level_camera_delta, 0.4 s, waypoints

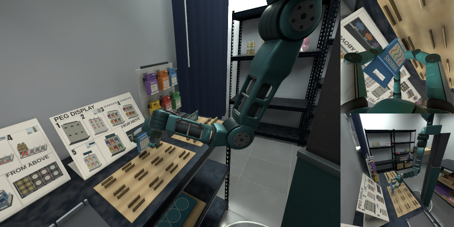R -154 369 621, -49 78 38, -23 31 -92, 63, tips 0 -46 152, 24 14 149, -40 23 152. Base. Camera 462, -4 37 93, 99 11 0

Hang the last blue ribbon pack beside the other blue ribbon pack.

R566434610500500500486t500513498i500500500m516491497 B500500500
